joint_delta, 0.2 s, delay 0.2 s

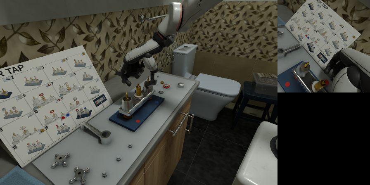R joints -1 7 118 34 32 -68, 604 100 133, -1 3 -100, 87 48 1, 34, tips 21 28 162, 22 105 163, 9 62 106, -14 58 93, -31 57 83. Torso joints 520. Base. Camera 192 515 453, 60 -61 -52, -72 -69 -2

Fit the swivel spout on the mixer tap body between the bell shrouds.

R481473505420473622499t500500500i500500499m500500500r500499501l500499501 B500500500
